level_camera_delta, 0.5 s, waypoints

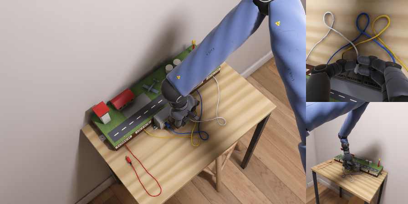R 31 1351 678, 13 97 19, -73 22 -64, 3, tips 0 -14 159, 15 10 160, -15 13 161. Base. Camera 1384, -7 87 49, 100 8 0

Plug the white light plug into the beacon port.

R491499510500500500497t500513492i500491494m500488494 B500500500
